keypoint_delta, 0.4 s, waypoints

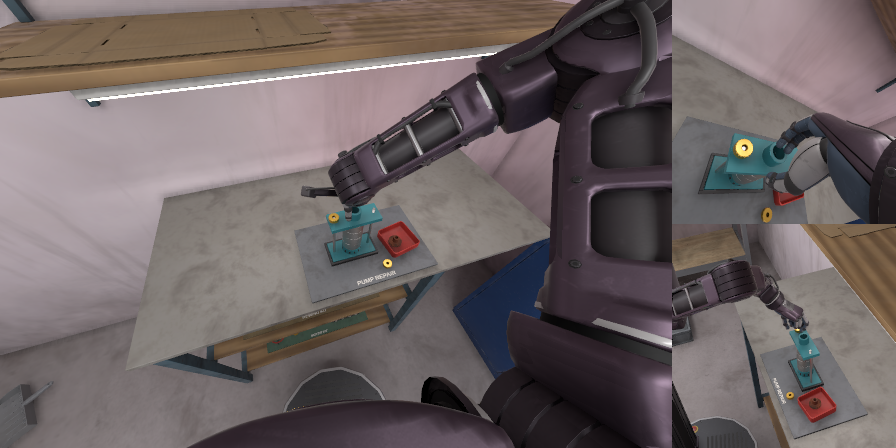R 33 395 355, 0 100 0, 19 0 98, 33, tips 12 17 104, 20 62 105, 5 62 105, -8 34 55, -18 34 49. Base. Head -7 52. Camera 1525, 0 78 62, 100 0 0

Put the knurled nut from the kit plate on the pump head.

R541509490528500496472500501t500500500i500500500m500500500r500500500l501499501 B500500500
